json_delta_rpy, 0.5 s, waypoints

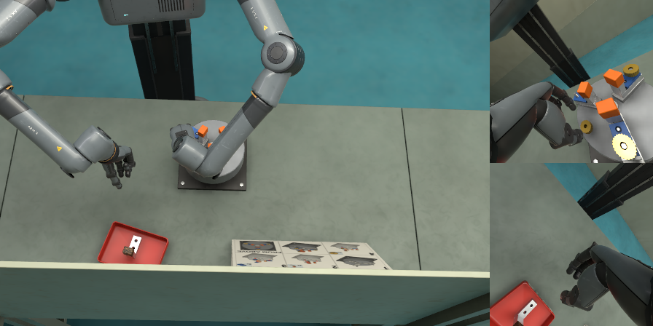R 509 -150 207, 52 8 -85, -83 27 -48, 33, tips 16 22 123, 26 72 125, 6 72 124, -13 41 66. L 415 48 161, 0 1 -100, 99 16 0, 23, tips 17 -19 123, 26 -73 124, 6 -44 75, -13 -40 67. Camera 1108 42 1641, -38 10 -92, 15 99 5

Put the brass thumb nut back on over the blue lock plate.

{"right": {"position": {"x": 0.1, "y": 0.0, "z": -0.1}, "grip": 0.34, "thumb": {"thumb_x": 0.1, "thumb_y": 0.1, "thumb_z": 0.0}, "index": {"index_x": -0.5, "index_y": 0.1, "index_z": 0.0}, "ring": {"ring_x": -0.2, "ring_y": 0.0, "ring_z": 0.1}}, "left": {"position": {"x": 7.1, "y": -1.8, "z": -25.9}, "rotation": {"roll": 0.0, "pitch": -0.1, "yaw": 3.5}, "thumb": {"thumb_x": -0.3, "thumb_y": 0.2, "thumb_z": 0.0}, "index": {"index_x": -0.2, "index_y": -0.1, "index_z": 0.0}, "middle": {"middle_x": 0.0, "middle_y": 0.0, "middle_z": 0.1}, "ring": {"ring_x": 0.0, "ring_y": -0.1, "ring_z": -0.2}}}
